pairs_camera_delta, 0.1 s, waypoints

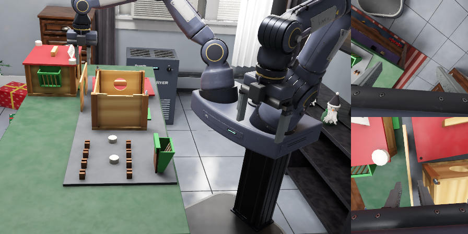R -371 -224 1418, -9 89 45, 99 2 14, 32. L 200 22 844, -8 89 46, 60 41 -69, 110. Base. Camera 660, 8 -89 -45

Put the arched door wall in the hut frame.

R: position x=-1 y=+9 z=+6 rotation rx=-0.1 ry=-0.3 rz=-0.3 | L: position x=+0 y=+0 z=+0 | base forward=+0 left=-1 turn_left=+0.0
